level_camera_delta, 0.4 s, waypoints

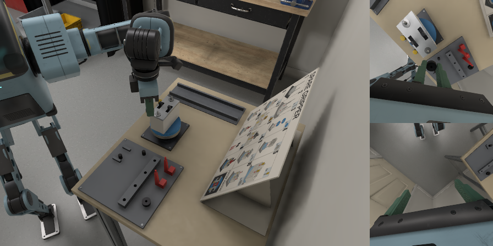R -496 368 273, 0 100 0, 88 0 47, 110. L -87 537 549, 0 100 -1, 19 0 -98, 24. Base. Camera 1554, 2 74 68, 100 -3 0

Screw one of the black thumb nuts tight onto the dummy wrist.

L532493548500436500490 B500500500
